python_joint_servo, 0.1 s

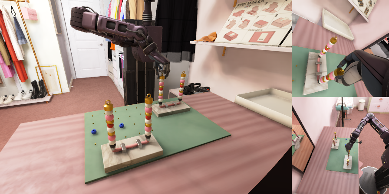R joints 116 55 -118 123 87 -42 20, 450 -109 195, 0 0 -100, 65 76 0, 8, tips 8 27 104, 15 57 105, 6 38 63, -8 34 55, -18 33 49. Torso joints 661. Base. Camera 992 -435 370, -83 38 -41, 41 91 1
arm.servo_j([2.031, 0.968, -2.065, 2.140, 1.517, -0.726, 0.346])
arm.gripper.move(0.008)
arm.move_thumb(0.008, 0.027, 0.104)
arm.move_index(0.015, 0.057, 0.105)
arm.move_middle(0.006, 0.038, 0.063)
arm.move_ring(-0.008, 0.034, 0.055)
arm.move_little(-0.018, 0.033, 0.049)
torso.move(0.661)
base.move(0.000, 0.000, 0.000)

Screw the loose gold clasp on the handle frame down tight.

arm.servo_j([2.032, 0.969, -2.065, 2.140, 1.516, -0.728, 0.349])
arm.gripper.move(0.000)
arm.move_thumb(0.014, 0.035, 0.102)
arm.move_index(0.013, 0.050, 0.103)
arm.move_ring(-0.008, 0.034, 0.056)
